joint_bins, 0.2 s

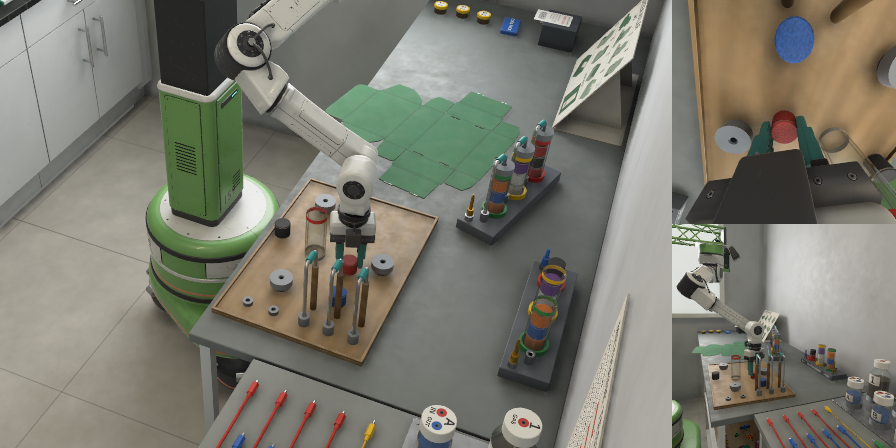R joints 112 80 -131 111 62 -57 77, 498 -391 841, 0 0 -100, -91 -41 0, 35. Torso joints 550. Base. Camera 932 -1696 2121, -26 71 -65, 92 38 6

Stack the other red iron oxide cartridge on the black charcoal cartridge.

129 135 135 138 134 122 131 82 128 128 128 128
